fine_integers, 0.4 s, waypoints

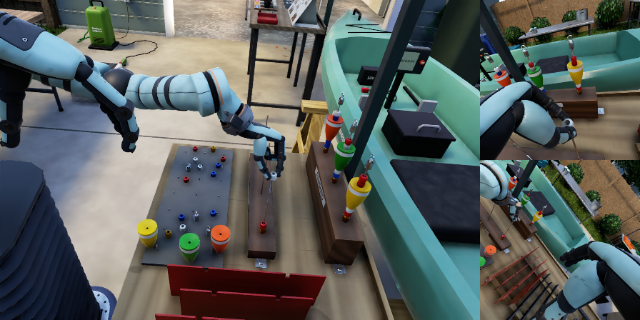R 408 -230 446, 0 0 -100, 100 0 0, 81, tips 13 -10 103, 18 89 104, 3 90 105. L 677 -30 210, 17 -47 -87, -94 -34 0, 5, tips 13 -25 104, 14 -47 106, 5 -38 53. Base. Camera 515 -477 616, 15 76 -63, 99 -14 7
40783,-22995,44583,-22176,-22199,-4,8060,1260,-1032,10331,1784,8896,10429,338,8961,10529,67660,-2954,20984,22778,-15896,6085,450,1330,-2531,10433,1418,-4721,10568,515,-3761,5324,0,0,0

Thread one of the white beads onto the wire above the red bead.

40759,-22913,44607,-22184,-22210,13,8060,1258,-1031,10331,1784,8896,10429,337,8960,10529,67613,-2970,15348,22760,-15889,6122,0,1418,-3723,10095,1562,-3592,10153,512,-3714,5345,-6,-18,-2
